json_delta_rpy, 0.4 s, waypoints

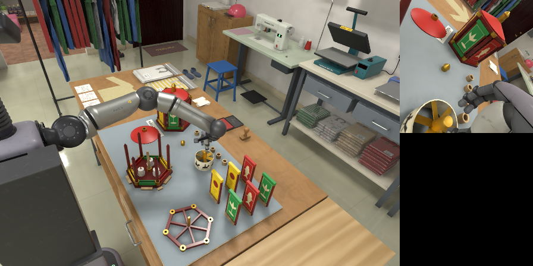R 23 -677 131, 0 1 -100, 95 -32 0, 32, tips 12 17 105, 20 61 106, 5 62 105, -8 34 55. Base. Camera -695 -153 931, 64 -44 -63, -53 -85 5

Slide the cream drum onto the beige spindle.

{"arm": {"position": {"x": 0.4, "y": -2.8, "z": -12.6}, "rotation": {"roll": -0.6, "pitch": 0.0, "yaw": -0.8}, "grip": 0.40, "thumb": {"thumb_x": -0.1, "thumb_y": 0.1, "thumb_z": 0.0}, "index": {"index_x": 0.0, "index_y": 0.2, "index_z": 0.0}, "middle": {"middle_x": 0.0, "middle_y": 0.1, "middle_z": 0.0}, "ring": {"ring_x": 0.0, "ring_y": 0.0, "ring_z": 0.1}}}
